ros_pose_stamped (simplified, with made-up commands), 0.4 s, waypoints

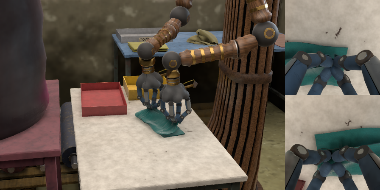R 388 180 63, -13 -4 -99, 41 91 -9, 11, tips 0 -17 175, 14 -2 173, -1 13 173, -13 0 172. L 298 352 63, -12 -5 -99, -90 42 9, 8, tips 0 15 174, 13 1 173, -2 -13 173, -8 -1 170. Base. Camera 603 2006 808, -8 -93 -35, -100 9 1
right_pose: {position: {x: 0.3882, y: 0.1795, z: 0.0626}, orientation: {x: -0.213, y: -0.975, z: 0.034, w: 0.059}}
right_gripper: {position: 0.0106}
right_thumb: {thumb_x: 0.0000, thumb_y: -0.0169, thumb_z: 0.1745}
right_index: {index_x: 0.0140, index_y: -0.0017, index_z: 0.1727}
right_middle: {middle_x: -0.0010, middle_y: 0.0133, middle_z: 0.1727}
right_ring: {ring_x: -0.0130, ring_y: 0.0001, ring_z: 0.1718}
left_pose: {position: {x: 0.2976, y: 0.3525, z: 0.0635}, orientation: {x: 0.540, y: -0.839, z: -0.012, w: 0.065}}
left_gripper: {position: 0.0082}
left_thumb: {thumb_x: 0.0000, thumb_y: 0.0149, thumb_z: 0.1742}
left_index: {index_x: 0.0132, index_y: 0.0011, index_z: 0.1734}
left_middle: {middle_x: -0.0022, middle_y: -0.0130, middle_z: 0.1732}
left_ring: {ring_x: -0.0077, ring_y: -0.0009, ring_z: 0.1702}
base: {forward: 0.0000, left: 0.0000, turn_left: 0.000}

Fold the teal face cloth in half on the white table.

right_pose: {position: {x: 0.3821, y: 0.1743, z: 0.0600}, orientation: {x: -0.214, y: -0.974, z: 0.041, w: 0.064}}
right_gripper: {position: 0.0000}
right_thumb: {thumb_x: 0.0000, thumb_y: 0.0036, thumb_z: 0.1602}
right_index: {index_x: -0.0149, index_y: -0.0001, index_z: 0.1508}
right_middle: {middle_x: -0.0004, middle_y: -0.0149, middle_z: 0.1509}
right_ring: {ring_x: 0.0152, ring_y: 0.0000, ring_z: 0.1507}
left_pose: {position: {x: 0.2859, y: 0.3537, z: 0.0598}, orientation: {x: 0.536, y: -0.840, z: -0.018, w: 0.075}}
left_gripper: {position: 0.0000}
left_thumb: {thumb_x: 0.0000, thumb_y: -0.0044, thumb_z: 0.1606}
left_index: {index_x: -0.0173, index_y: 0.0003, index_z: 0.1498}
left_middle: {middle_x: -0.0001, middle_y: 0.0180, middle_z: 0.1492}
left_ring: {ring_x: 0.0157, ring_y: -0.0001, ring_z: 0.1520}
